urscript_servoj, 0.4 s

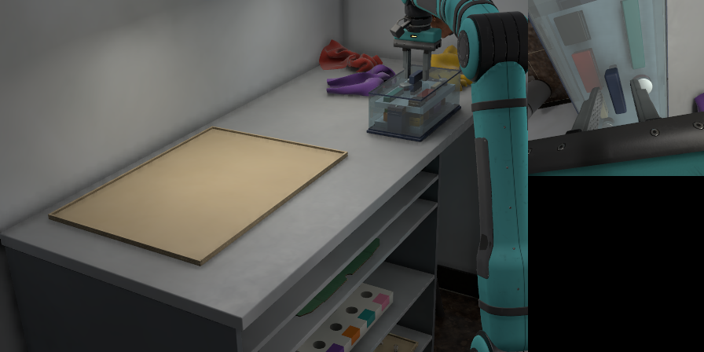R joints 57 16 78 0 86 38, 481 -636 129, 0 -1 -100, 100 -7 0, 40. Base. Camera -153 1224 735, 47 -78 -41, -87 -49 -6
servoj([0.9870, 0.2792, 1.3611, -0.0010, 1.4925, 0.6587])
rq_move(163)
set_base([0.000, 0.000, 0.0000])

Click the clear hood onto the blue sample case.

servoj([0.9870, 0.2826, 1.3389, -0.0010, 1.5135, 0.6586])
